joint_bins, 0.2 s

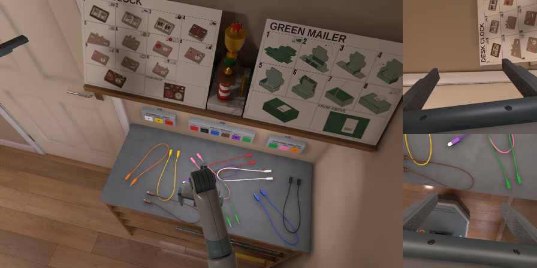R joints 30 17 -27 97 30 -116 31, 588 -204 197, 0 0 -100, 0 -100 0, 128. L joints 120 68 -92 113 67 -33 -39, 703 298 872, 90 -44 -9, -15 -10 -98, 128. Torso joints 945. Base. Camera 252 -243 1285, 52 9 -85, 23 -97 4

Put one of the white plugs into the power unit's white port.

128 128 128 128 128 128 128 255 129 126 127 129 162 96 141 255 128 128 128 128
